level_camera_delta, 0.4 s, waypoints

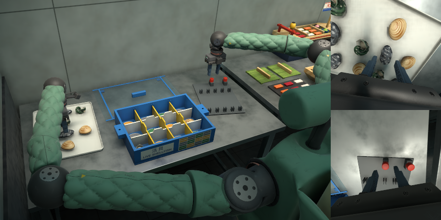R 309 837 1449, 0 100 0, 91 0 41, 44. L -425 864 974, 0 100 0, 46 0 -89, 49. Base. Camera 929, 2 61 79, 100 -4 0

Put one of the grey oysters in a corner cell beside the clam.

R500500500 L501537499500501500496 B500500500
